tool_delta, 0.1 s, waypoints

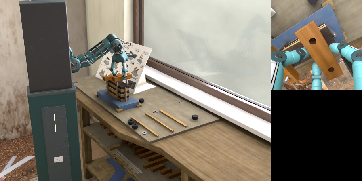R -94 725 2061, 2 100 -2, -47 -1 -88, 36, tips 0 -21 151, 31 18 153, -19 11 151. Base. Camera 926, 0 37 93, 100 0 0

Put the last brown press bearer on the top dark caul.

R500500511500500501486t500509497i481489493m508495496 B499500500
